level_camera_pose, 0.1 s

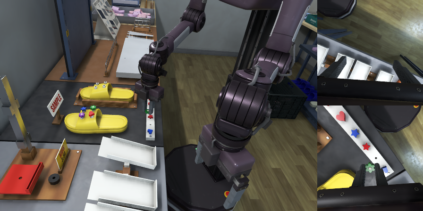R 1 562 737, 0 100 0, 85 0 -53, 21. L 157 413 302, 0 100 0, 37 0 -93, 110. Base. Camera 650, 5 59 81, 100 -8 0
R500641434500600500585500447021 L539603326500600500537500407110 B500500500

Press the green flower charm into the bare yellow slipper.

R493634440500600500589500455000
